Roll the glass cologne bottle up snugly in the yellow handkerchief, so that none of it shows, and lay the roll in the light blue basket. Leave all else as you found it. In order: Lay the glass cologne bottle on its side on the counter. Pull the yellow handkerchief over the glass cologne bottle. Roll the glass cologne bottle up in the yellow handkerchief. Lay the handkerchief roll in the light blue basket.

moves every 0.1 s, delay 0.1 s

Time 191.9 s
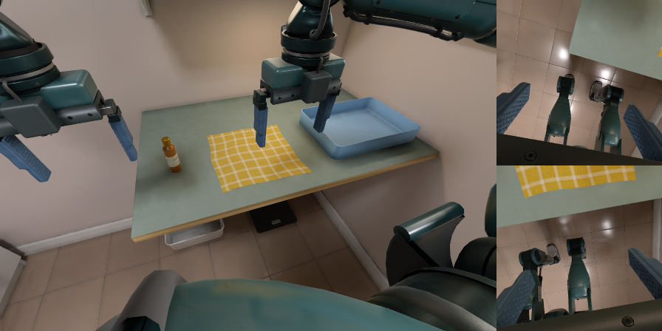C545 R519554328500600500593501536110e592512318 L439554308500600500593500536110e384511258

hold
B502498499
B508493497
B516486494
B523479491
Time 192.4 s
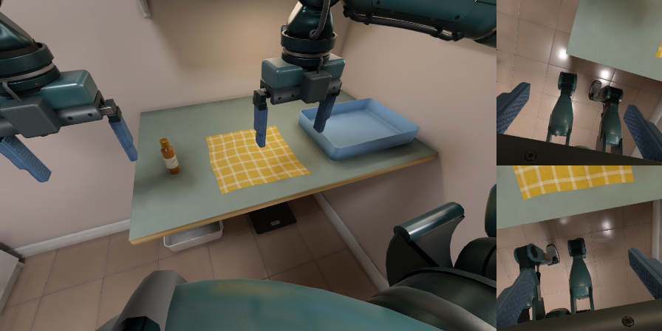C545 R519554328500600500593500536110e592512317 L439554308500600500593500536110e383511257

B529473489
B534468487
B537465486
B538465485
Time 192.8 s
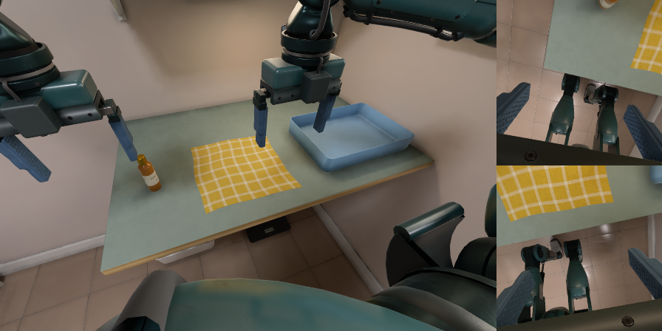C545 R519554328500600500593500536110e591512316 L439554308500600500593500536110e383511254

B537466485
B534468486
B530472489
B525477491
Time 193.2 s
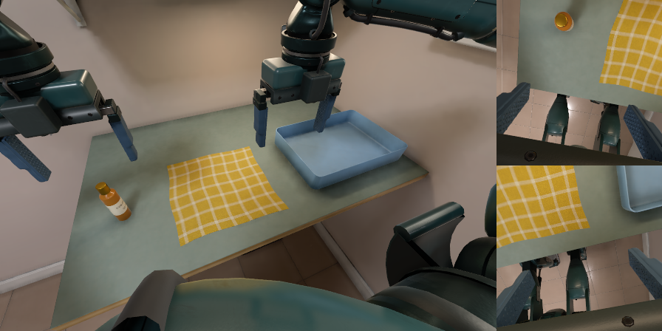C545 R519554328499600499593501536110e592512317 L439554308500600500593500536110e383511257

B518484493
B510491496
hold
hold
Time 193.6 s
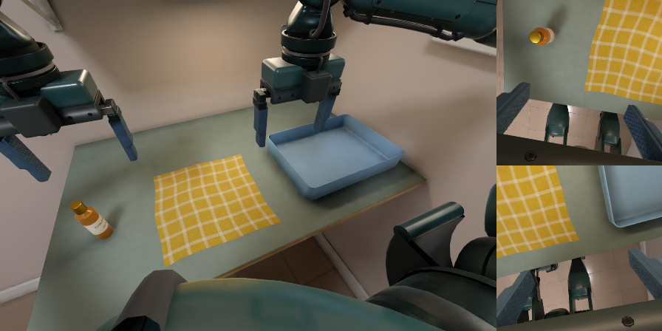C545 R519554328499600499593501536110e592512317 L439554308500600500593500536110e383511257

hold
hold
hold
L499502500499502500462
L499504501497505501500
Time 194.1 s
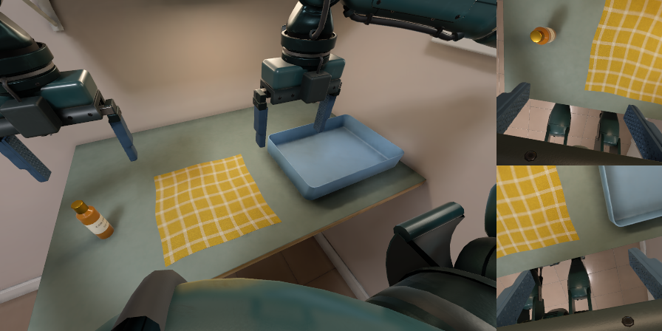C545 R519554328499600500593501536110e592512318 L439554308500600500594500535110e384512258

L498507502495509502500
L497510502493512503500
L496512502492515504500
L495513502492516504500
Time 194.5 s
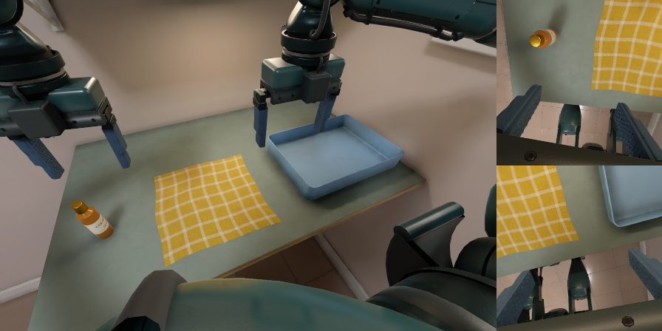C545 R519554328500600500593501536110e592512318 L438557308497600493597504524081e385513260

L495513503491516504500e510499511
L495513503491516504500e511492509
L495512503492516504500e512491509
L495512503492516504500e513491509
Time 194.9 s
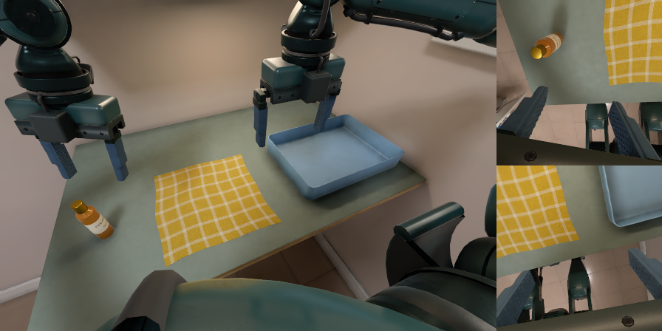C545 R519554328500600500593501536110e592512318 L436563309487597481599512496072e390512266

L495512503491516504500e514491509
L495512504491516504500e515491510
L495511504492516504500e515493510
L495512503492516504500e515494509
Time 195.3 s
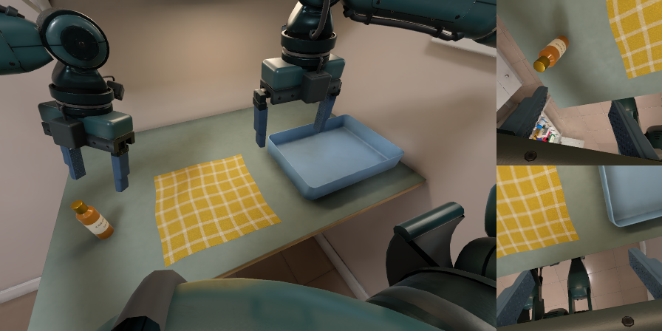C545 R519554328500600500593501536110e592512318 L433569311476593473595516472072e397509270

L495512503492516504500e514498510
L495512504491516503500e515498510
L494512505491516503500e516497510
L494512505492516504500e514500510
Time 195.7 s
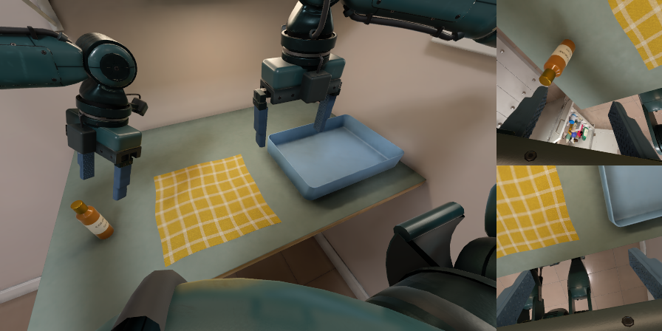C545 R519554328500600500593501536110e592512318 L432573312466589469586516451072e401508274

L494511504492516504500e511505510
L495512504491516504500e510508510
L494512505491516504500e511508510
L494513505492516504500
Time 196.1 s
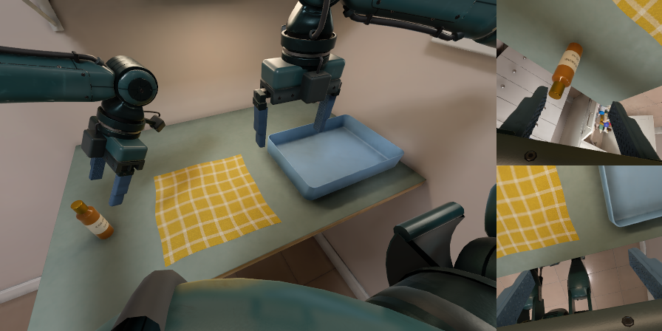C545 R519554328500600500593501536110e592512318 L429579314452582467569512428072e408510279

L494513503492516504500
L493515501492516504500
L492515499492515504500
L493515499492514503500
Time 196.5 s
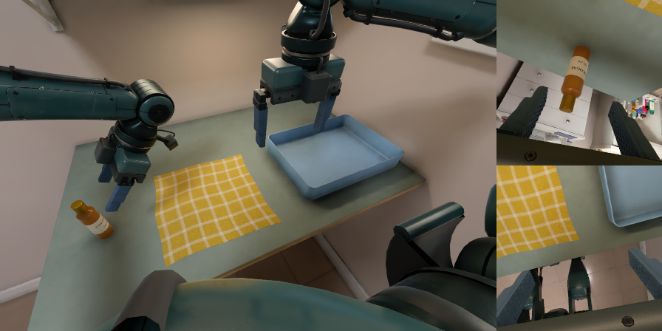C545 R519554328500600500593501536110e592512318 L426584315442576470552506415072e410513281

L494511499494511502500
L496507499497507502500
L498504499499503501500
hold
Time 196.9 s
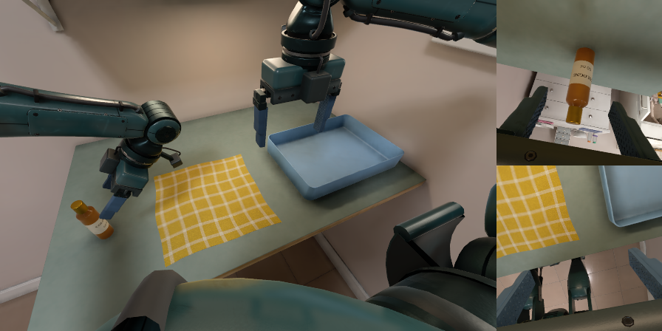C545 R519554328500600500593501536110e592512318 L424588315435571474538500407072e411515283

hold
hold
L497503499500500500486
L492508497
L486515493
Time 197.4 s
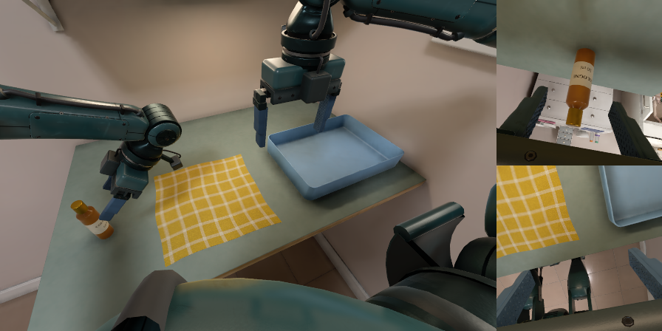C545 R519554328499600500593501536110e592512318 L423589315434571474537500407070e411516283

L481520491
L479522491e488506495
L481520492
L487515494
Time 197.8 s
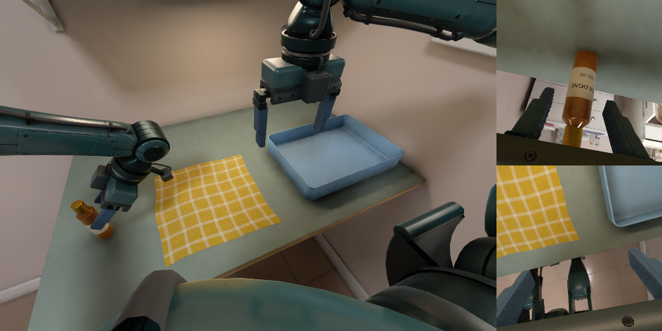C545 R519554328500600500593501536110e592512318 L416597312434571474537500407058e406519281

L492509497
L496504499
hold
hold
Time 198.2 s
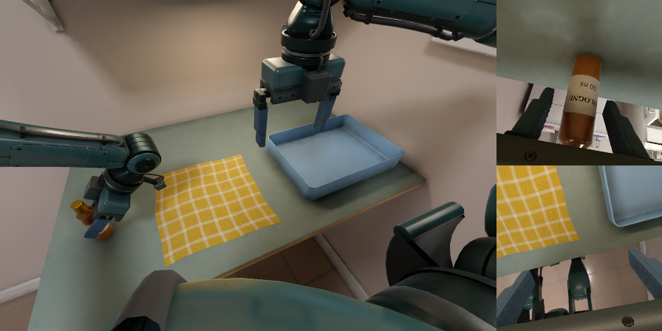C545 R519554328499600500593501536110e592512318 L412601310434571474537500407058e403520280

L500500500500500500460
L500500500500500500460
L500500500500500500460
L500500500500500500460
L500500500500500500461
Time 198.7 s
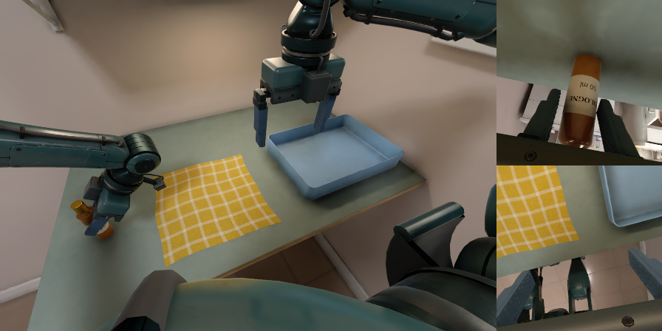C545 R519554328500600500593501536110e592512318 L412601310434571474537500407039e403520280

hold
L500499500
L500496500
L500492500
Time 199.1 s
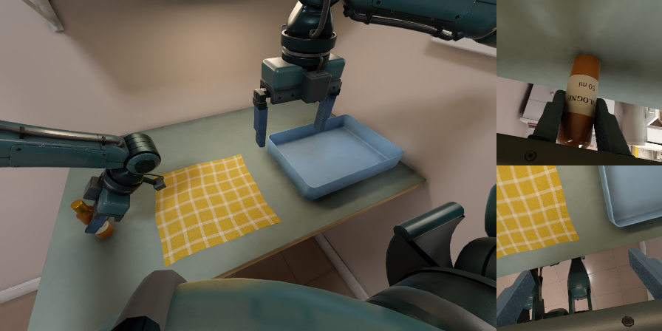C545 R519554328500600500593501536110e592512318 L412601310434571474537500407033e403520280

L500487500
L500484500
L500485500
L500489500
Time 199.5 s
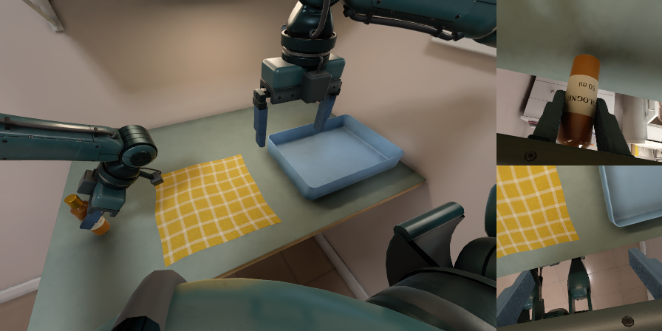C545 R519554328500600500593501536110e592512318 L412596310434571474537500407033e403518279

hold
L501498500
hold
hold
R500502499500502500460 L503501501501500498500
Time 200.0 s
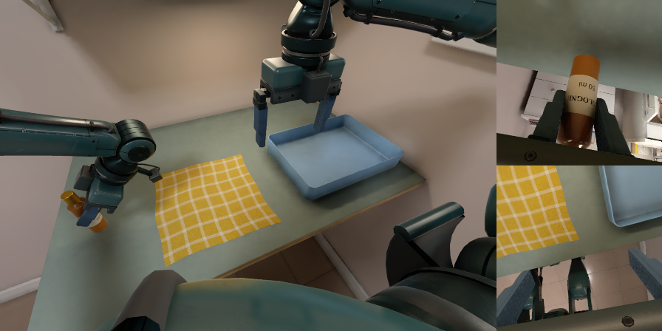C545 R519554328500600500593501536110e592512318 L412594310434571474537500407033e402516278

R499505499500504500460 L508501503502500495500
R498509498500508500460 L515502504504500490500
R497513497500511500460 L521502506505500486500
R497516495500514500460 L525503507506500483500
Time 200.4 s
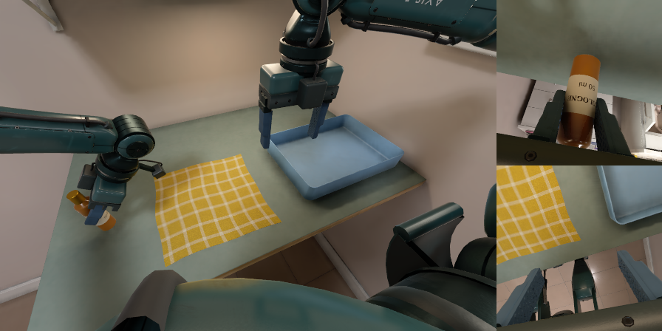C545 R518557327500600500597500526077e592512318 L418594311444580478537500407033e400516276

R497517495500516500460 L527503508507500482500e491499493
R496518495500516500468 L528503508508500482500
R496518496500516500500 L529501508508500482500
R496518496500516500500 L528502508507500482500
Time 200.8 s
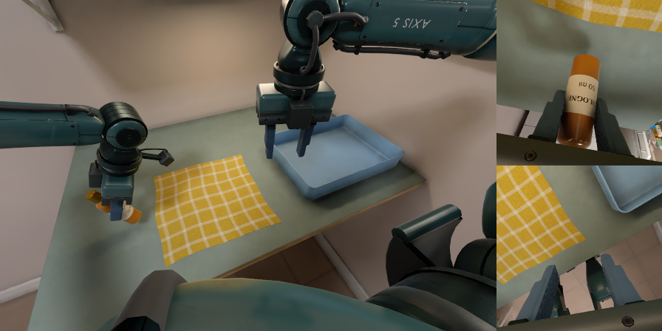C545 R517565326500600500600500503041e591514319 L429596315467593487537500407033e396517274

R496518495500516500500 L528502509507500482500
R496518495500516501500e497501502 L528501508507500482500
R496518495500516500500 L528501508507500482500
R496518495500516500500 L528503508507500482500
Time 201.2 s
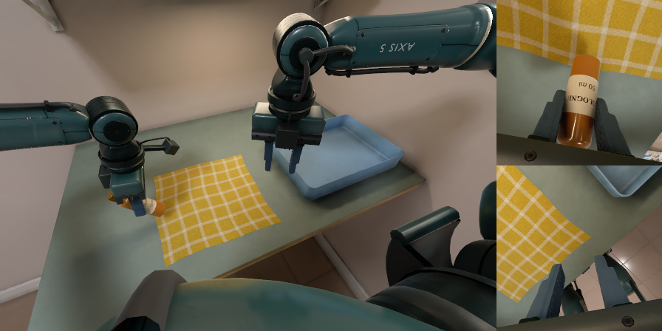C545 R515572324500600500598500482036e590515320 L440596318489599496537500407033e393520272

R496518495500516500500 L528506508507500482500
R497518496500516501500 L528507508507500482500e492514495
R497518495500516500500 L527508508507500483500
R496518495500516500500 L528508508507500483500
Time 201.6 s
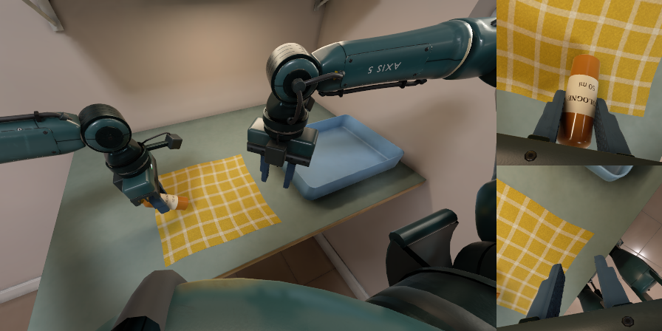C545 R513580322500600500590500457036e588517322 L453599322518598507537500407033e388527269

R496518496500516500500 L528508508508500482500
R496518496500516500500e494501504 L528508508508500482500
R496518495500516500500 L528508508507500482500
R496517495500516500500 L527508508507500482500
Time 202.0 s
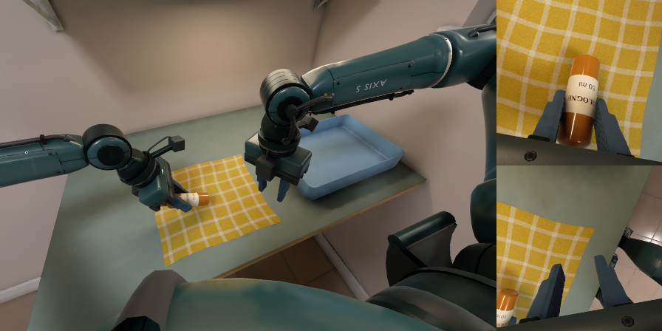C545 R512587320500600500579500439036e585518324 L464602324540590516537500407033e386534268

R496518495500516500500 L526507508507500482500
R496518496500516500500 L524507507507500484500e500524497
R496518495500516500500 L521508506506500486500e501520498
R496518495500516501500 L515511504504500490500
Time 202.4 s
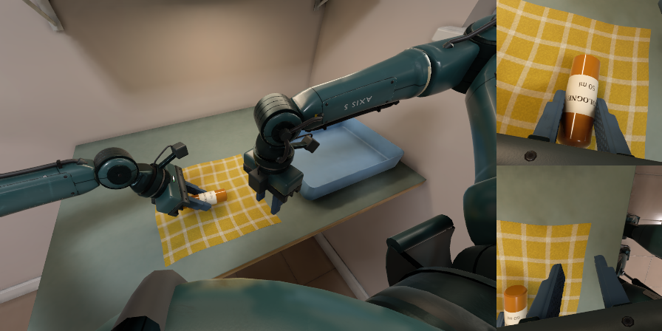C545 R510595318500600500563500422036e582520326 L474606328560576524537500407033e385546266

R496518495500516501500 L508514502502500495500
R497516496500515500500 L503514501501500498500
R497514496500513500500 L500514500
R498510498500510500500 L500510500
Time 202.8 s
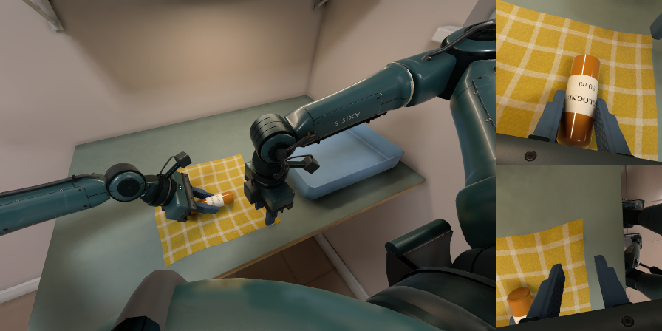C545 R509602316500600500544500410036e579523328 L478611329566571526537500407033e386552266

R499507499500506500500 L499510499
R499504500
hold
hold
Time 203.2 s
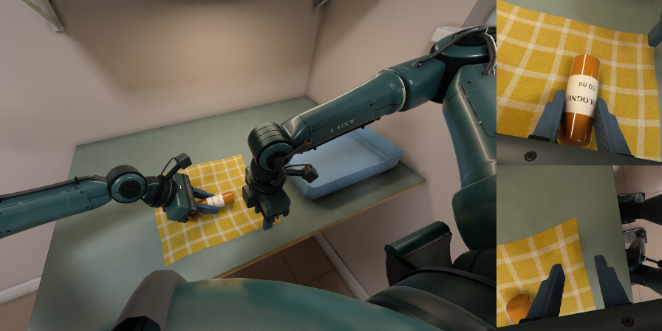C545 R508605316500600500537500407036e577525329 L478611329566570527537501407033e387553267

hold
L499505499499500500515
L499501499
L499498499
L499497498500500501500
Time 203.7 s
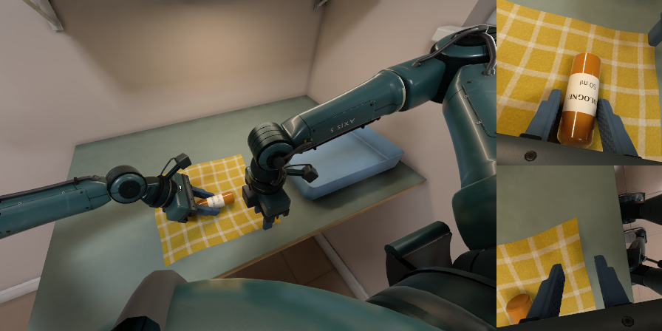C545 R508605316500600500537500407036e577525329 L478611329566570526537500407047e387553266

L497495498499500503500
L494491497498500505500
L488484495497500508500
L484480491495500512500
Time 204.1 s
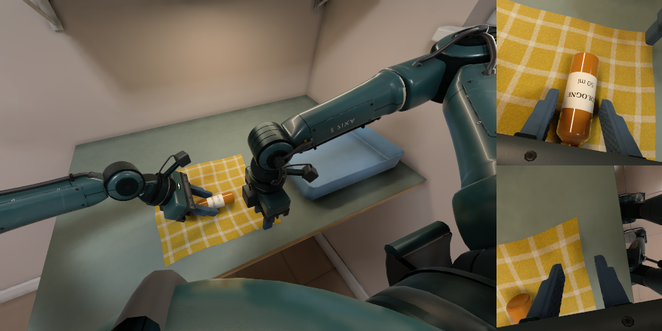C545 R508604316500600500537500407036e577525329 L476609328563573525537500407048e386550266

L484482484494500515500e498466502
L486489478493500516500e500469503
L487496473493500517500e504472504
R500501500e499498500 L489501470492500518488
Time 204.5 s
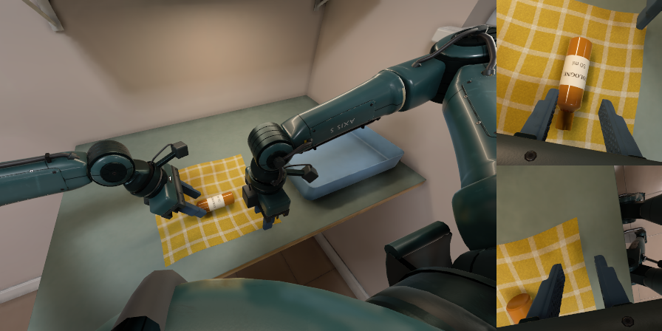C545 R508605316500600500537500407036e577525329 L469602320545588518537500407048e385535267

R500503501 L490505469492500518500
R499507501 L491507469493500518500
R499514501 L490512469493500518500
R499516502 L490513471493500518500
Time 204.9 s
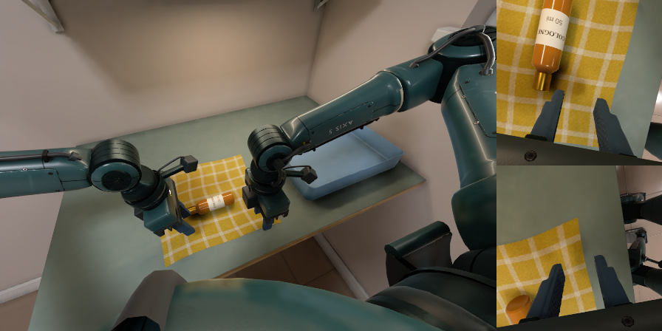C545 R508606316500600500537500407036e576525330 L465604309523597510537500407036e389529270

R499516502 L492514475493500515500
R500515501 L494514482495500511500
R500512500 L497516489497500506500
R500509500 L499516495
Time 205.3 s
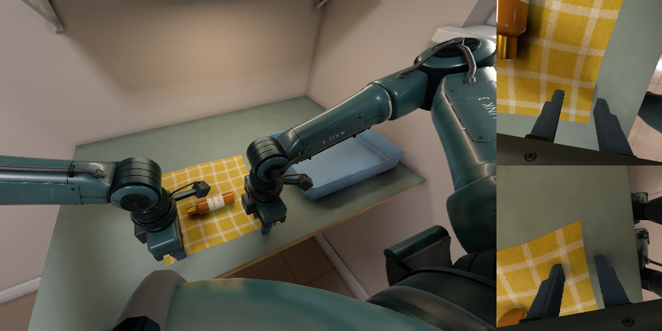C545 R508613317500600500537500407036e575529331 L462610299502600501537500407036e394526275

R500510500 L500513499
R500510499 L500508501
hold
hold
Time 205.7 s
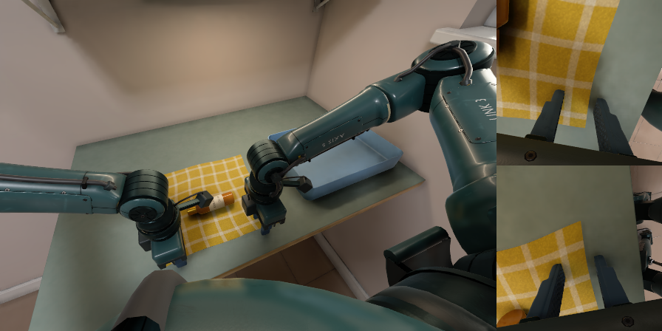C545 R507613318500600502537502407036e574529331 L461614298500600501537501407035e395529277

R500507500497500500464 L500505501499501500464
R501504500 L500504500
L501503499
L501503497498500499500
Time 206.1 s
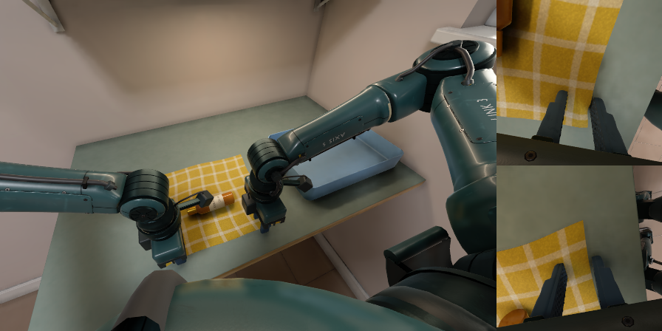C545 R507613318499600502536502407026e575529331 L461614298499600502537502407024e396528276

hold
R502504497
hold
R502504497499500499500
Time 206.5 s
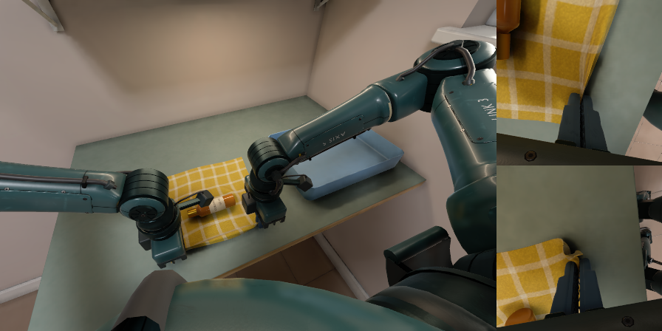C545 R507613318499600501537501407003e575529331 L462614298500600501537501407002e396528276

hold
hold
hold
hold
R501500499 L500500500
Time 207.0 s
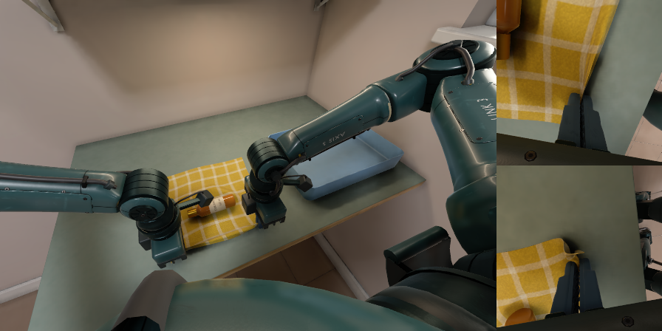C545 R507613318500600501537501407003e575529331 L462614298500600501537501407002e396529276

R501495501 L499495502
R499486505 L497486507
R497478509 L495477512
R494474515 L493474517
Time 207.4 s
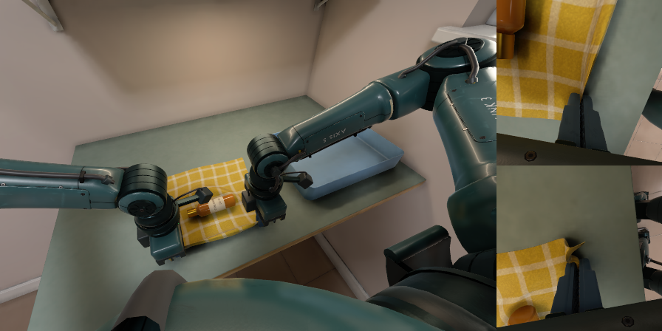C545 R507610318500600500537500407003e576528330 L461611299500600500537500407002e395527275

R492475522e497485498 L491475522
R490481527 L489480527
R488488531 L487487531e502494500
R487499532 L487498532
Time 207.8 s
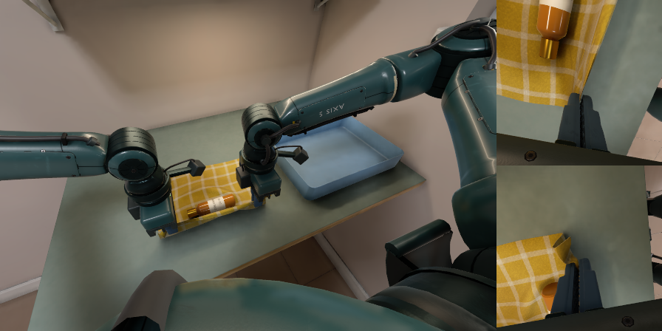C545 R504600327500600500537500407003e575522329 L458601308500600500537500407002e394523274

R488509531 L487508531
R490517525 L489517526
R492521519 L491521520
R494523513 L494523514
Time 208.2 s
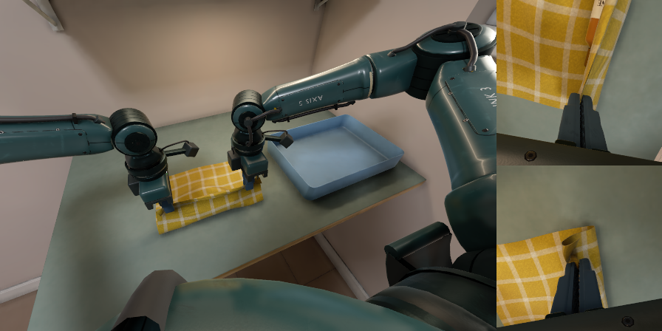C545 R499602339500600499537499407003e570525331 L453603320500600500537500407002e396525276

R496522509 L496522509
R498516506 L498516506
R499510503500500500523 L499510503500500500524
R500505501
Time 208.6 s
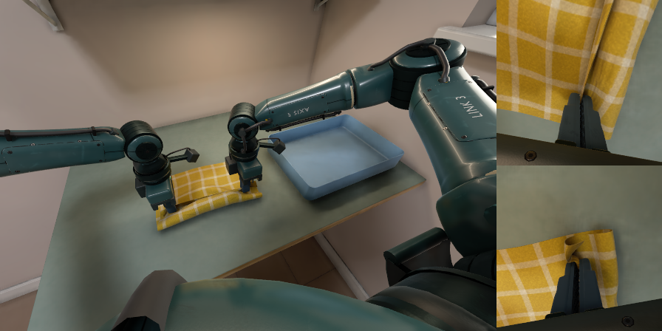C545 R497611343500600500537500407003e566529333 L451611325500600500537500407002e397531278

L500502500
hold
hold
hold
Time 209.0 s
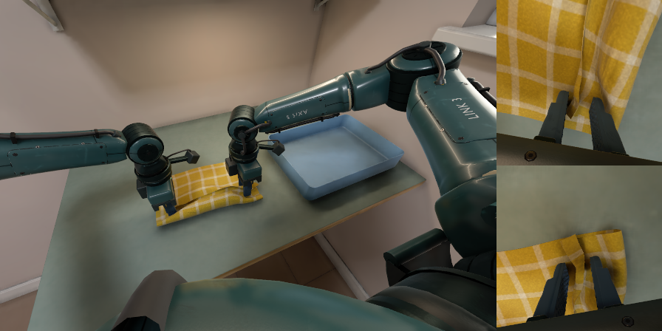C545 R497612344500600499537500407026e566530333 L451612325500600500537500407026e398532278

R500499500501500500500 L500499500
R500494500502500501500 L500493500e501493500
R500488501504500502500 L499486499500500500534
R499478501507500503500e507483496 L496476495
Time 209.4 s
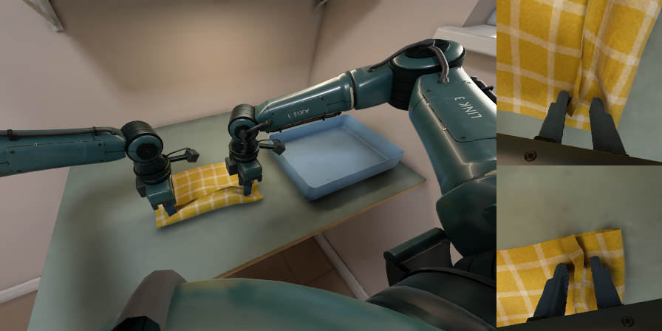C545 R497610344499600502537502407026e566529333 L450610325500600500537500407026e398530278

R497470500510500504540e508480495 L490470490
R493469499514500505540e507481495 L480472481
R488474498516500506540e503484496 L472480472
R485480497517500507540 L466486466
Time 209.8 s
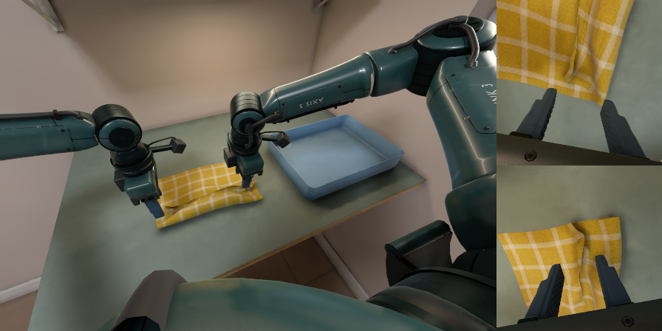C545 R495599344493598518536520409042e570522331 L444600319500600500537500407057e392524272

R482483496517500507540 L465488464
R482484496517500507540 L466488465
R482485495517500507540 L469489468e476495459
R484489495518500508536 L476492476e484497469
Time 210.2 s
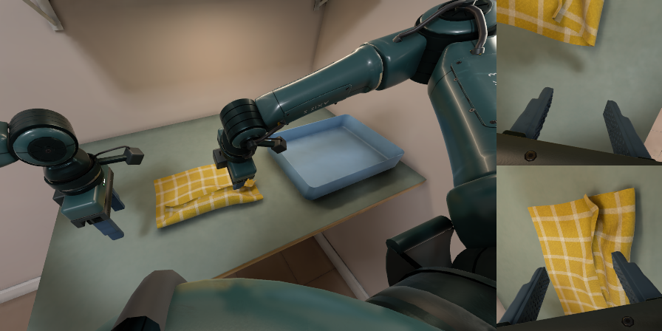C545 R487590342483587545532548419082e566517331 L429593303500600500537500407060e377521251

R485493494518500508500 L485496485e490497479
R487497494517500507500 L493499493e496499491
R487497493517500507500
R487497493518500507500
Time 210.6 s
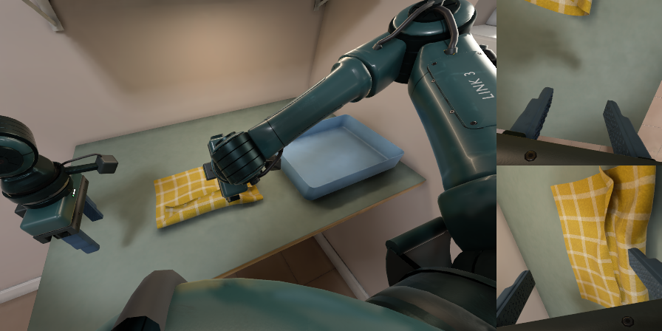C545 R482588340475573564527568432109e559518332 L424592299500600500537500407060e374520246

R487497493518500507500
R489498495517501507500
R492498497518502507500
R496498499518503506500
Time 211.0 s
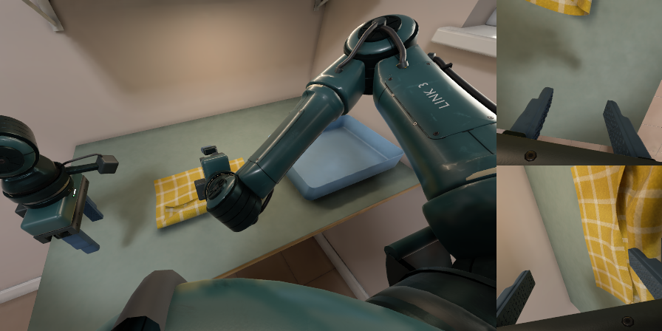C545 R477587337470551580518586452109e547522333 L424592299500600500537500407060e374520246

R499498500517505505500e463507495
R501499502516506504500e461501492
R501498502515506504500e462500490
R501499501512504503500
